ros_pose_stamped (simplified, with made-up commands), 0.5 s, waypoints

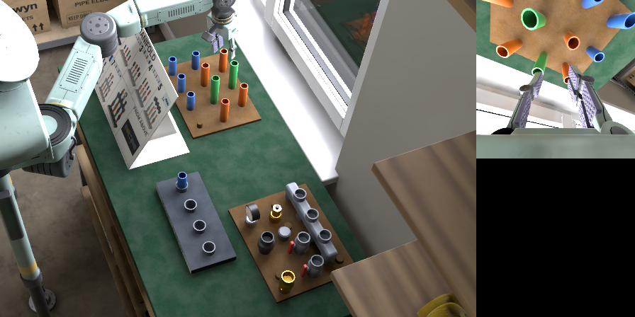R 837 318 897, 14 7 -99, -45 89 0, 46. Base. Camera 121 -1113 2431, 30 53 -79, 91 -40 8
pose: {position: {x: 0.8365, y: 0.3176, z: 0.8971}, orientation: {x: -0.233, y: 0.970, z: 0.018, w: 0.075}}
gripper: {position: 0.0461}
base: {forward: 0.0000, left: 0.0000, turn_left: 0.000}

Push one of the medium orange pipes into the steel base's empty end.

pose: {position: {x: 0.8585, y: 0.3682, z: 0.8821}, orientation: {x: -0.247, y: 0.965, z: 0.023, w: 0.083}}
base: {forward: -0.0002, left: 0.0002, turn_left: 0.000}
